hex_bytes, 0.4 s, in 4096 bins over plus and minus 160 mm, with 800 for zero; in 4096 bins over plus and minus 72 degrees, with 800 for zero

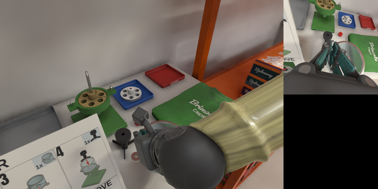R -5 383 289, -29 70 66, 92 0 40, 5. Base. Camera 558, -1 63 78, 100 2 0

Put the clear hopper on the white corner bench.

560802A5C7C6800836FFF800800800
